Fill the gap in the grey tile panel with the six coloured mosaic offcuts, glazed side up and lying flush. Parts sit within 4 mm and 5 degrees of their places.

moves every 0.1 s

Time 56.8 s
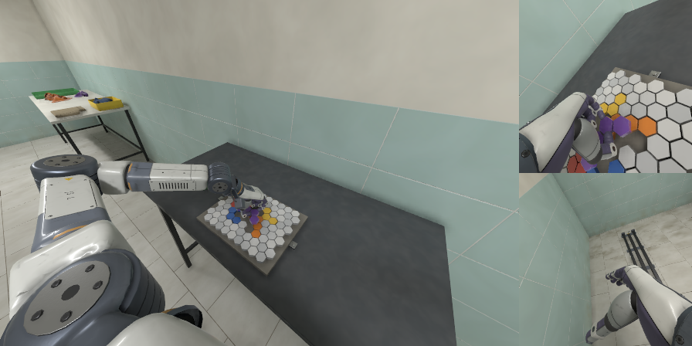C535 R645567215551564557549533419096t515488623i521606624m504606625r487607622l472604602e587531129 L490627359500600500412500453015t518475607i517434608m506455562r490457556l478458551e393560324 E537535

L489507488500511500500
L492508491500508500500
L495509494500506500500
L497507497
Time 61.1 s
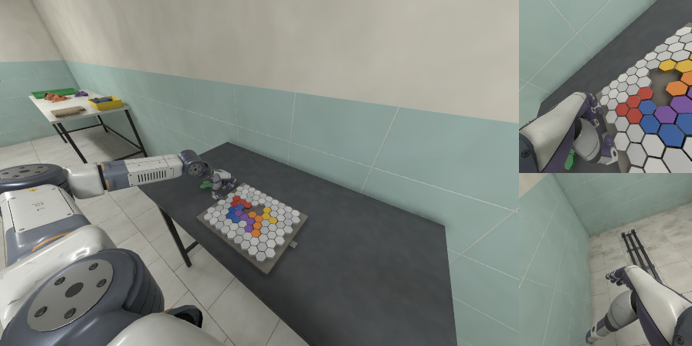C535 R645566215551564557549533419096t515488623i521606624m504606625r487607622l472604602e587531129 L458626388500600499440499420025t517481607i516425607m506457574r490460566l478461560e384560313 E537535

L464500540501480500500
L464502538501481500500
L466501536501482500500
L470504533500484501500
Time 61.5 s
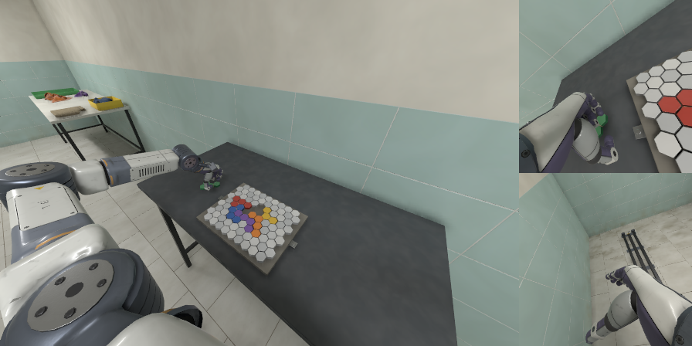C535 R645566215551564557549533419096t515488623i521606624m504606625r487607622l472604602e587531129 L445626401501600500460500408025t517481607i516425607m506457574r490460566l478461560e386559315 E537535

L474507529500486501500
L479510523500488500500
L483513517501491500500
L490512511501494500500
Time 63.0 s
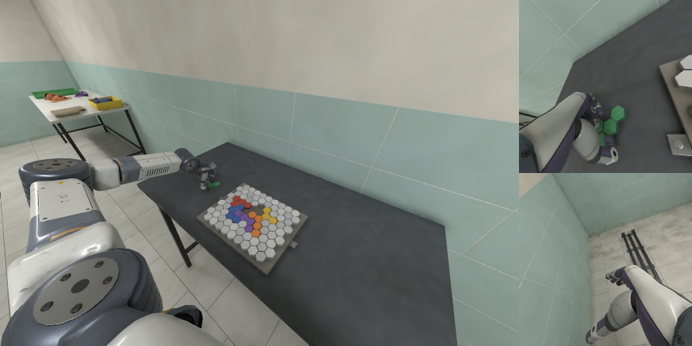C535 R645566215551564557549533419096t515488623i521606624m504606625r487607622l472604602e587531129 L435635412499600500479500402025t517481607i516425607m506457574r490460566l478461560e390560321 E537535

L500511500
L500507500
L500504500
hold
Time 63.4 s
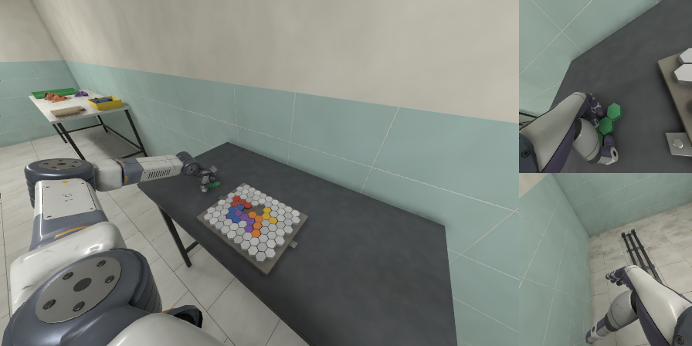C535 R645566215551564557549533419096t515488623i521606624m504606625r487607622l472604602e587531129 L435638412499600500479500402025t517481607i516425607m506457574r490460566l478461560e391561322 E537535

hold
Lt500496500i500505500
hold
Li500505500
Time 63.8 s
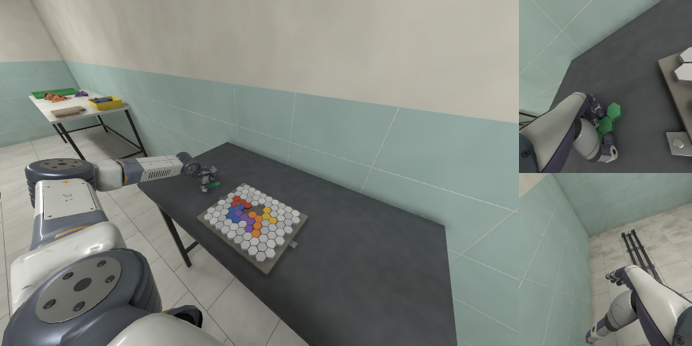C535 R645566215551564557549533419096t515488623i521606624m504606625r487607622l472604602e587531129 L435638412499600500479500402019t517477607i517429607m506457574r490460566l478461560e391561322 E537535

Li500505500
Lt500498500i500505500
Lt501497500i501505500
Lt501497500i500500501
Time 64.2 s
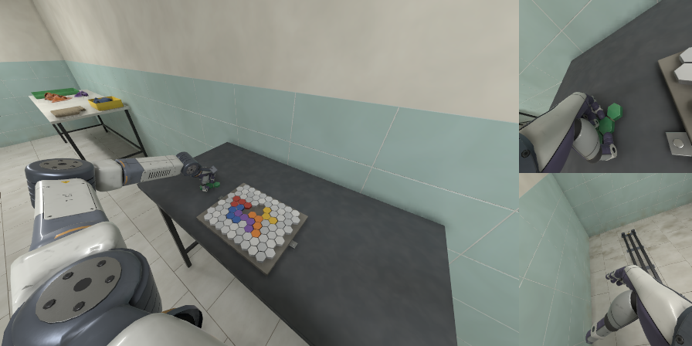C535 R645566215551564557549533419096t515488623i521606624m504606625r487607622l472604602e587531129 L435638412499600500479500402015t517476607i517434608m506457574r490460566l478461560e391561322 E537535

Lt500498499i500502499
L500500500t500495498i501506497m500500497r500500497l501499498
Lt500492497i502510495
Lm500500497r500500497l501499497
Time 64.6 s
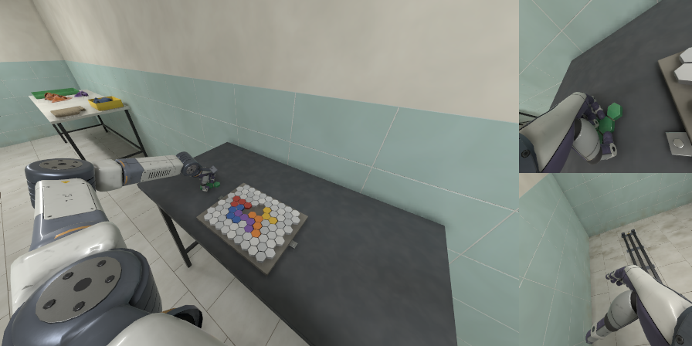C535 R645566215551564557549533419096t515488623i521606624m504606625r487607622l472604602e587531129 L435638412499600500479500402014t517474607i518434608m507457571r490460563l479460558e391561322 E537535

Lt501491497i502511496m500500497r500500497
Lm500500497l500500498
Lm500500497r500500497l500500498
Lt500491496m500500497r500500497l500500498
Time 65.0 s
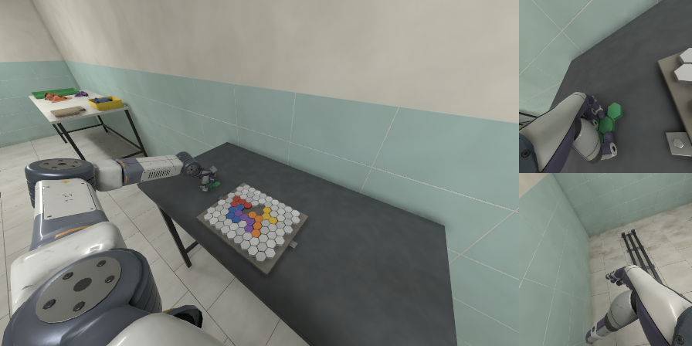C535 R645566215551564557549533419096t515488623i521606624m504606625r487607622l472604602e587531129 L435638412499600500479500402014t518474607i518434608m507456568r491460560l479460555e391561322 E537535

hold
L500498500m500500497r500499497l500499498
L500493500
L501484500500501500500
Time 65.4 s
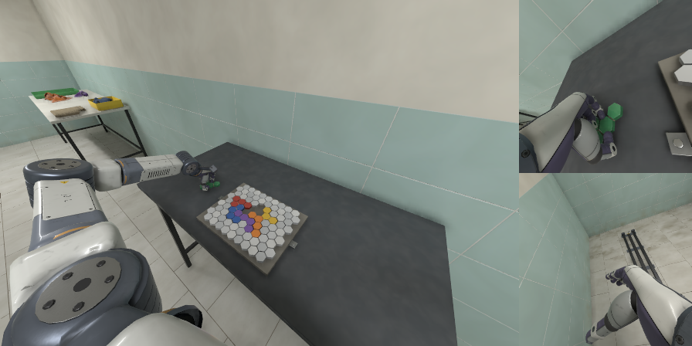C535 R645566215551564557549533419096t515488623i521606624m504606625r487607622l472604602e587531129 L435637412499600500479500402014t517474607i518434608m507456565r491459557l479459553e391561321 E537535

L502474499500503500500m500499498r499499499l500499498
L505470496500507500500
L508474493500513500500
L511483491500518500500r500498499
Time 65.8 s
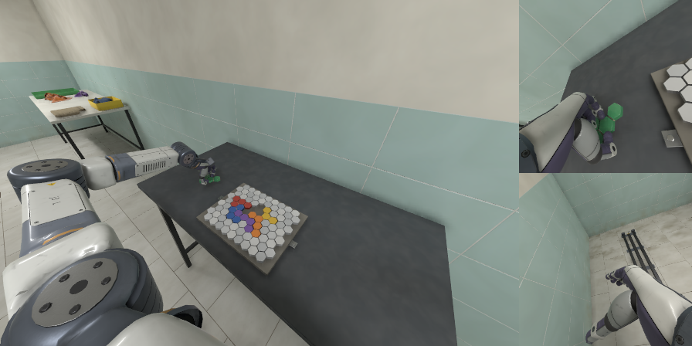C535 R645566215551564557549533419096t515488623i521606624m504606625r487607622l472604602e587531129 L437627411499600500470500404014t517474607i518434608m507455563r490458556l478458551e388560319 E537535

L512491491500520500500
L513498490500521499500
L514500490500521499500
L513500490500521500500
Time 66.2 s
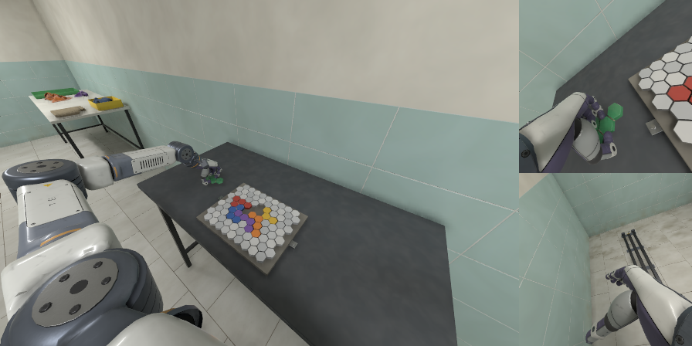C535 R645566215551564557549533419096t515488623i521606624m504606625r487607622l472604602e587531129 L443625407500600500442500418014t517474607i518434608m507455563r490457556l478458551e388559318 E537535

L514499491500521500500
L513500490500521500500
L513500490500521500500
L513500490500521500500
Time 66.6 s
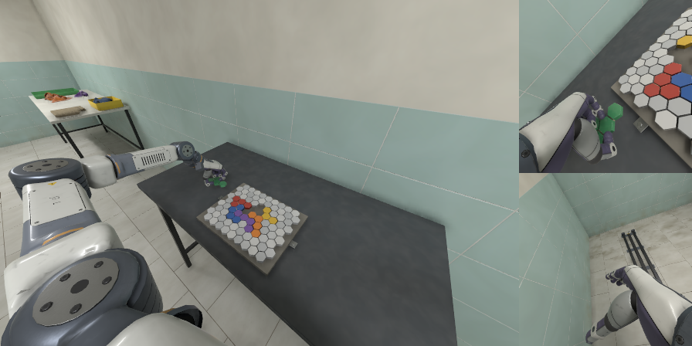C535 R645566215551564557549533419096t515488623i521606624m504606625r487607622l472604602e587531129 L448625403500600501421500438014t517474607i518434608m507455563r490457556l478458551e389560319 E537535

L513499490500521500500
L513500490500521500500
L513500490500521500500
L513500490499521500500
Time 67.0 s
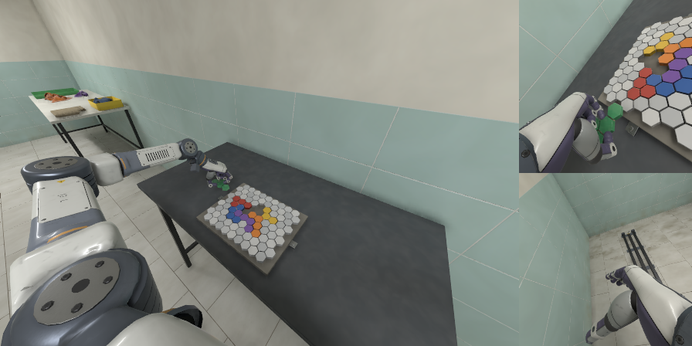C535 R645566215551564557549533419096t515488623i521606624m504606625r487607622l472604602e587531129 L452625399500600501409500459014t517474607i518434608m507455563r490457556l478458551e391560322 E537535

L513500490500521500500
L513500490500521500500
L513500490500522500500
L513499490500521500500
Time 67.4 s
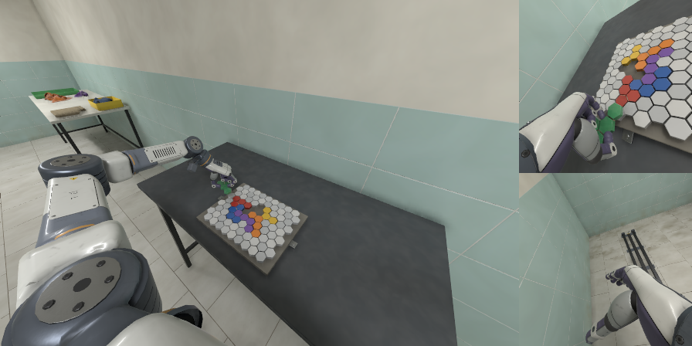C535 R645566215551564557549533419096t515488623i521606624m504606625r487607622l472604602e587531129 L458625395500600501400500491014t517474607i518434608m507455563r490457556l478458551e395561326 E537535

L513500490500521500500
Re500500500 L513500490500521500500e513498512
L513500490499521500500
L513499491500521500500
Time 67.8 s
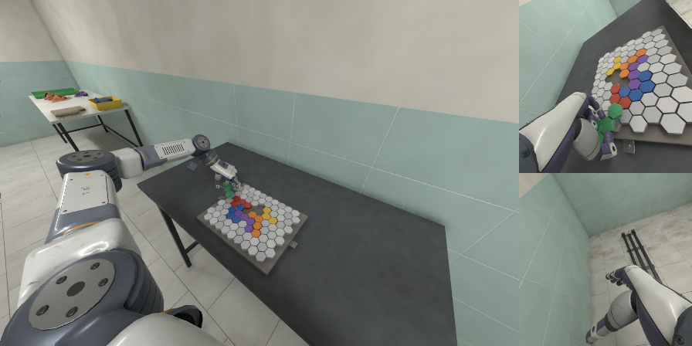C535 R645566215551564557549533419096t515488623i521606624m504606625r487607622l472604602e587531129 L463625391500600501402500520014t517474607i518434608m507455563r490457556l478458551e400560330 E537535

L514500490500521500500
L514500490500521500500
L513500490500521500500
L513500490500521501500
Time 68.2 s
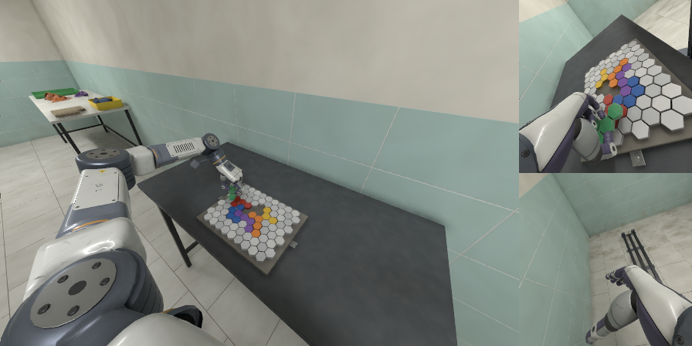C535 R645566215551564557549533419096t515488623i521606624m504606625r487607622l472604602e587531129 L468625387501600501412500547014t517474607i518434608m507455563r490457556l478458551e405561335 E537535

L513500490500521501500
L514499490499521500500
L514500490499521500500
L513500490500520500500
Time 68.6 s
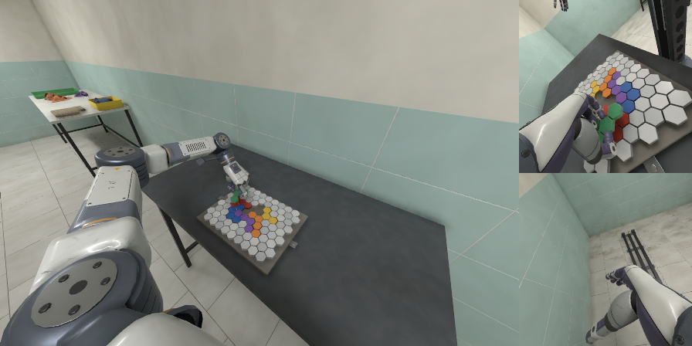C535 R645566215551564557549533419096t515488623i521606624m504606625r487607622l472604602e587531129 L474625383500600500428500570014t517474607i518434608m507455563r490457556l478458551e412562339 E537535

L513500490500521500500
L513499490500521500500e518497510
L513500490500521500500
L513499490500521501500
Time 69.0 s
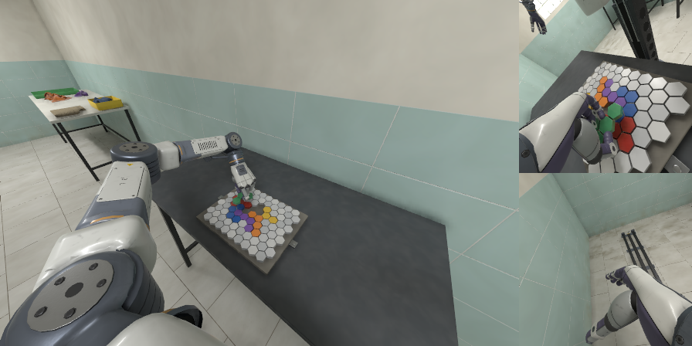C535 R645565215551564557549533419096t515488623i521606624m504606625r487607622l472604602e587531129 L479625379501600501451500587014t517474607i518434608m507455563r490457556l478458551e418561342 E537535

L513500490500521500500
L514500490500521500500
L513500490500520500500
L513499490500521500500
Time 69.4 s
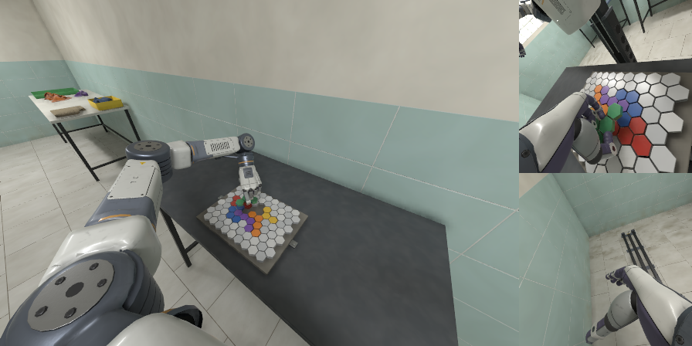C535 R645565215551564557549533419096t515488623i521606624m504606625r487607622l472604602e587531129 L484625375501600501477500597014t517474607i518434608m507455563r490457556l478458551e425561345 E537535

L513500490500520500500
L512501491499519500500
L511503492500516501500
L509505494500514501500e515497504
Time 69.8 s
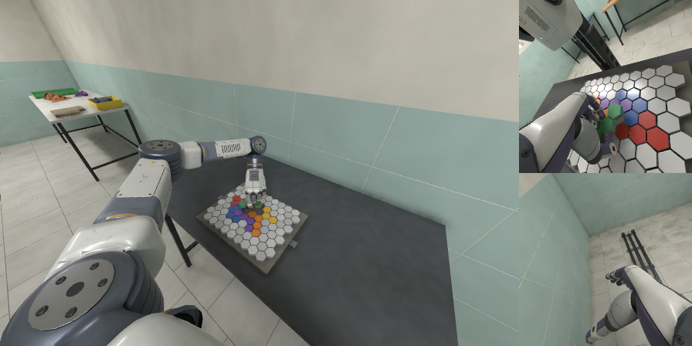C535 R645565215551564557549533419096t515488623i521606624m504606625r487607622l472604602e587531129 L489625372500600500502500600014t517474607i518434608m507455563r490457556l478458551e432562347 E537535

L507507494500512500500e510499502
L505507496500508500500e508500502
L503509497500505500500
L502507499500503500500
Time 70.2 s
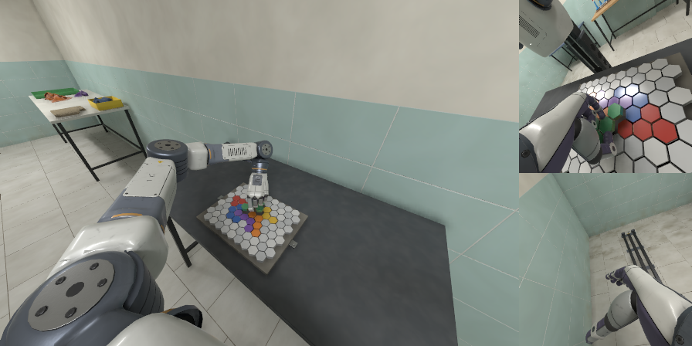C535 R645566215551564557549533419096t515488623i521606624m504606625r487607622l472604602e587531129 L491629371500600500513500599014t517474607i518434608m507455563r490457556l478458551e435562348 E537535

hold
hold
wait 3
L500501499
L501503498
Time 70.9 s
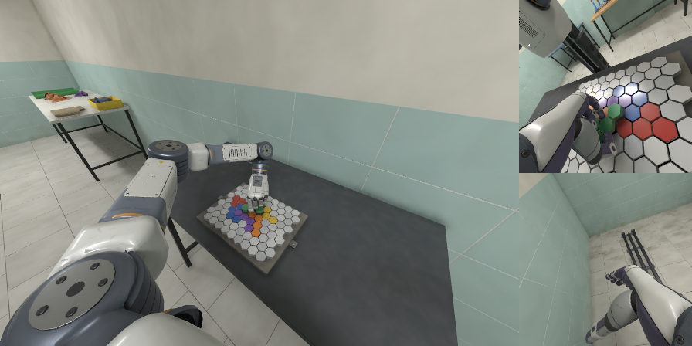C535 R645566215551564557549533419096t515488623i521606624m504606625r487607622l472604602e587531129 L491629370500600500513500599014t517474607i518434608m507455563r490457556l478458551e436563348 E537535

L501504498
L500505499
L500505500t500491497i502511494
L500505500
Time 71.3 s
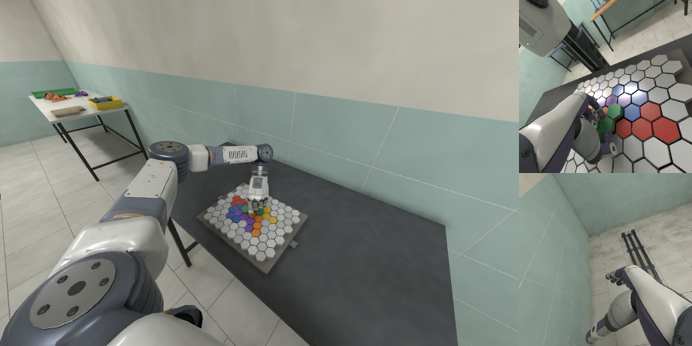C535 R645566215551564557549533419096t515488623i521606624m504606625r487607622l472604602e587531129 L491631370500600500513500599014t517474607i518434608m507455563r490457556l478458551e436564348 E537535

L500504500
hold
L500501500
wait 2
Lt500495498i501506498
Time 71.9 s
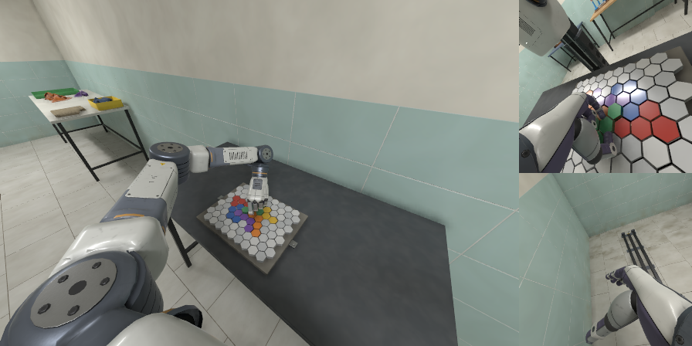C535 R645566215551564557549533419096t515488623i521606624m504606625r487607622l472604602e587531129 L491633370500600500513500599015t517474607i518434608m507455563r490457556l478458551e436564348 E537535

Lt499500500i500501500
Lt500502500i500498500
Lt500505501i500496500
Lt500504500
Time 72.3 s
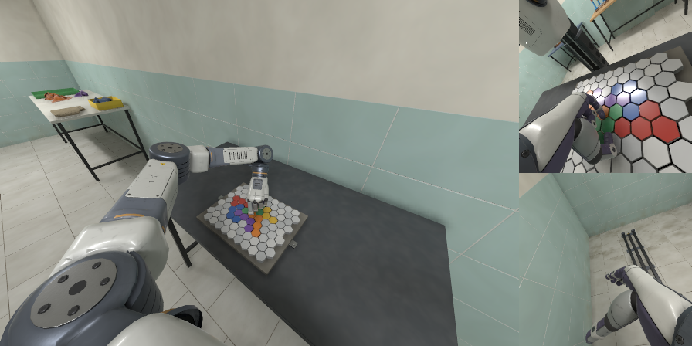C535 R645566215551564557549533419096t515488623i521606624m504606625r487607622l472604602e587531129 L491633370500600500513500599017t517476608i518433608m507455563r490457556l478458551e436564348 E537535

hold
hold
hold
L500498500t499504500i498494500m500501505r500501502l500501501
L500493500t499503499i498493499m500501506r500502506l501502505
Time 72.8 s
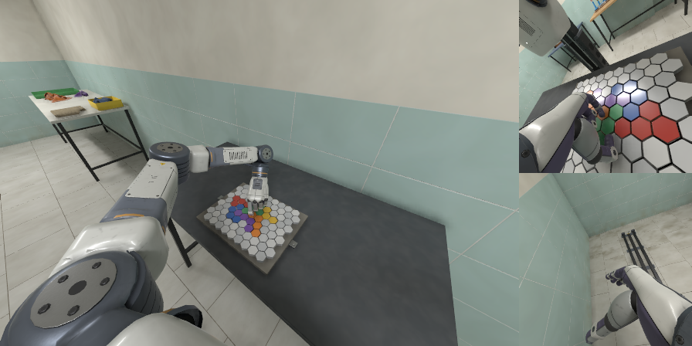C535 R645566215551564557549533419096t515488623i521606624m504606625r487607622l472604602e587531129 L491632370500600500513500599024t517481607i517427608m507456565r490457557l478459551e436564348 E537535

L500483500t499501499i498495499m500499507r500502504l500501504
L500472501i499500499m500500506r500502507l500501503
L497460501500498500500i500501500m500500505l501502503
L493451502500496500500r500501505e488482497
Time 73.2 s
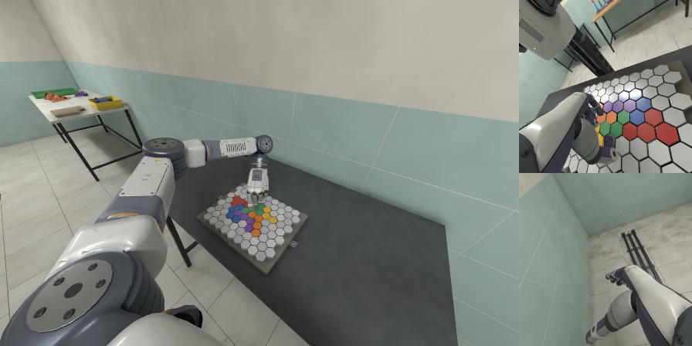C535 R645566215551564557549533419096t515488623i521606624m504606625r487607622l472604602e587531129 L490620370501600500512500599025t516481606i516425607m507456573r490460564l479461557e434561348 E537535

L487448504500491500500t499508507i499489511m500500502r500500502l501501502e483479495
L481452507500487500500t500512514i499486517l500500501
L474465509500483500500t499514515
L471481510500480500500l500499501
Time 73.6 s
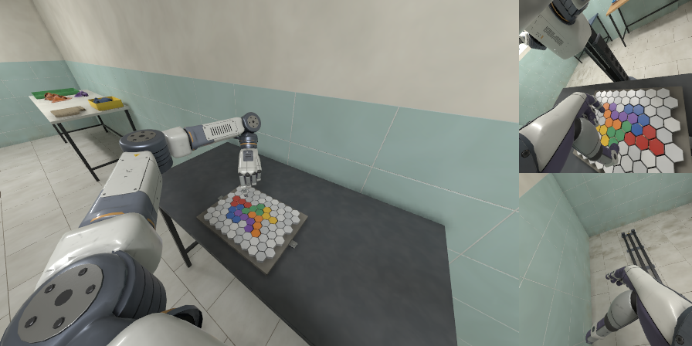C535 R645566215551564557549533419096t515488623i521606624m504606625r487607622l472604602e587531129 L482603373501600501493499600045t515494621i515411624m507456574r490460566l479462558e426555345 E537535

L470495510499479500500i500500501
L470500510499479500500l500499501
L471500511500480500500
L472500510500481501500
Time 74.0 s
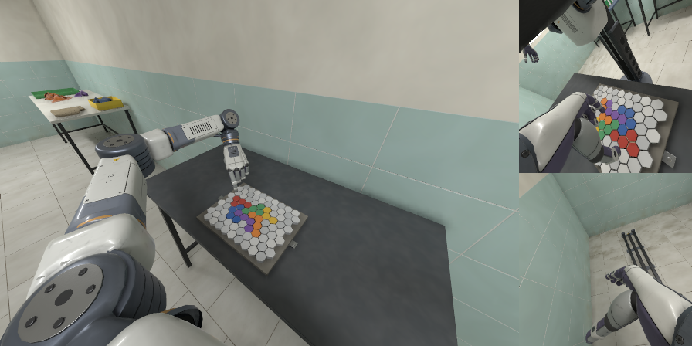C535 R645566215551564557549533419096t515488623i521606624m504606625r487607622l472604602e587531129 L472603377501600500469500595047t515496623i515411624m507456574r490460566l479461559e416555341 E537535

L474500509500483501500
L478500507500485500500
L484500505500489500500
L490500503500493500500
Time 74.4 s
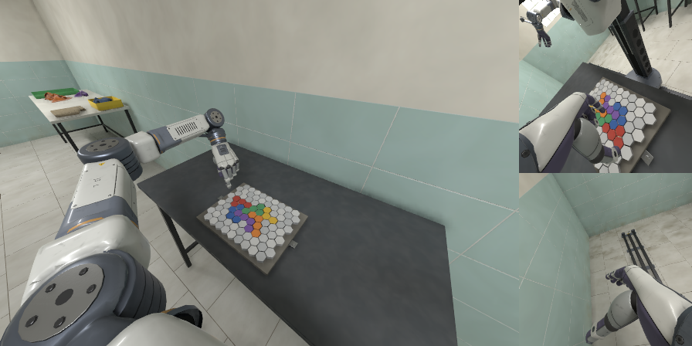C535 R645566215551564557549533419096t515488623i521606624m504606625r487607622l472604602e587531129 L463603379500600500450500587047t515496623i515411624m507456574r490460566l479461559e409556337 E537535

L495500502500496500500
hold
L499500501
hold
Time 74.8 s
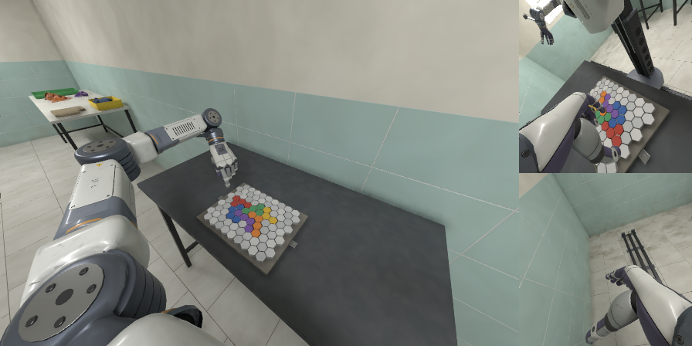C535 R645566215551564557549533419096t515488623i521606624m504606625r487607622l472604602e587531129 L461603380500600500447500585047t515496623i515411624m507456574r490460566l479461559e408556336 E537535

hold
hold
hold
hold
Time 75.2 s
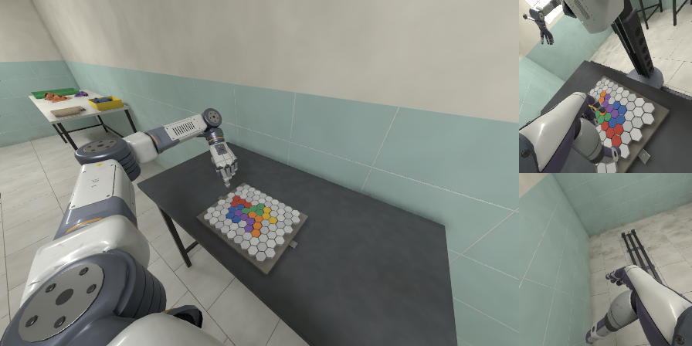C535 R645566215551564557549533419096t515488623i521606624m504606625r487607622l472604602e587531129 L461603380500600500447500585047t515496623i515411624m507456574r490460566l479461559e408556336 E537535

hold
hold
hold
hold
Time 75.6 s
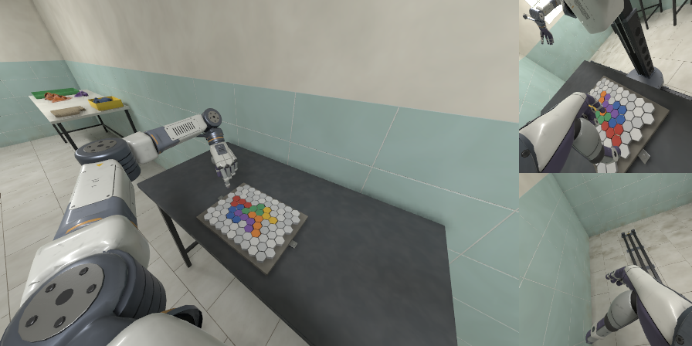C535 R645566215551564557549533419096t515488623i521606624m504606625r487607622l472604602e587531129 L461603380500600500447500585047t515496623i515411624m507456574r490460566l479461559e408556336 E537535

done
